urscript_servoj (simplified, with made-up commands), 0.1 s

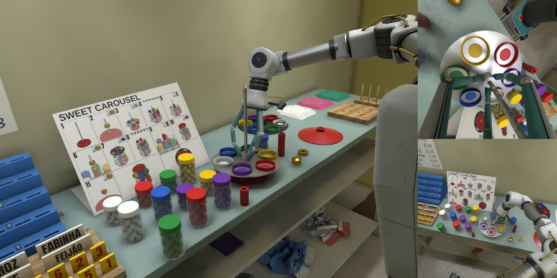R joints 105 55 -114 83 -60 71 97, 576 -222 67, -7 36 -93, -20 91 37, 22, tips 0 -15 198, 17 11 199, -14 10 199. Torso joints 287. Base. Camera -36 434 527, 70 -58 -41, -66 -75 -6
servoj([1.8338, 0.9622, -1.9901, 1.4478, -1.0511, 1.2362, 1.6925])
rq_move(223)
set_thumb([0.000, -0.015, 0.198])
set_index([0.017, 0.011, 0.199])
set_middle([-0.014, 0.010, 0.199])
set_torso([0.287])
set_base([0.000, 0.000, 0.0000])

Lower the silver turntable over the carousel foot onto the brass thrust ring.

servoj([1.8312, 0.9612, -1.9893, 1.4447, -1.0482, 1.2357, 1.6903])
rq_move(243)
set_thumb([0.000, -0.004, 0.195])
set_index([-0.006, 0.001, 0.190])
set_middle([0.006, 0.001, 0.191])
set_base([0.000, 0.000, 0.0001])
